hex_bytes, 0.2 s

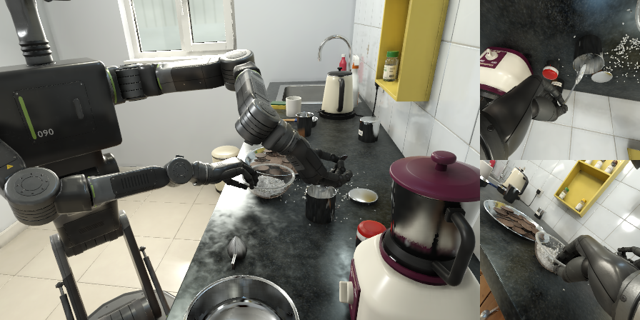R -11 450 793, 52 82 24, 74 -58 34, 0, tips 15 41 124, 21 55 126, 4 57 125, -12 63 121, -27 52 109. L 204 317 632, 91 12 39, -9 -87 48, 0, tips 18 -41 124, 19 -54 121, 3 -48 117, -12 -73 122, -28 -75 109. Camera 1410, -3 42 91, 100 6 0

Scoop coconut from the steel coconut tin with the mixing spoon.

800800800800800800FFA8008008008008008007FC80E80380080080080D7FC7FF8A575D7DE7337DE722FFF800800800800800800800800800800800800800800800
